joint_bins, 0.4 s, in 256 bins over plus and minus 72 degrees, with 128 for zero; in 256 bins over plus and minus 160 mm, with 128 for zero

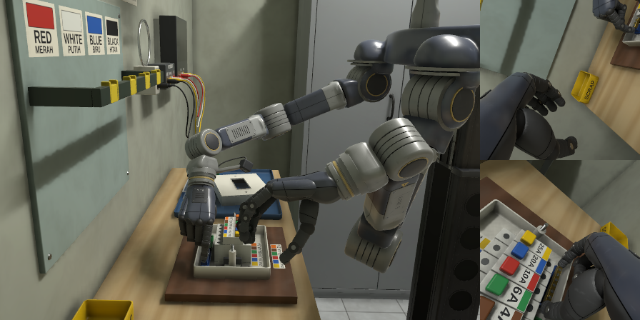R joints -10 69 -73 42 91 -58 -49, 529 174 57, 0 0 -100, 1 100 0, 36, tips 16 11 124, 15 78 125, 7 45 63, -11 43 56, -22 42 51. L joints 27 26 33 118 39 -106 -73, 415 424 197, 42 27 -86, -84 48 -26, 46, tips 15 -16 124, 21 -77 125, 4 -78 125, -12 -78 122, -27 -80 109. Torso joints 596. Base. Camera 468 980 483, -1 -96 -26, -100 1 2

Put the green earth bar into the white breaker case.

135 138 128 141 129 121 140 132 128 120 128 128 138 128 128 128 132 128 127 133 128 127 132 128 129 128 128 128 128 128 123 128 128 128 128 128 128 128 128 128 128 128 128 128 128 128 127 128 128 128
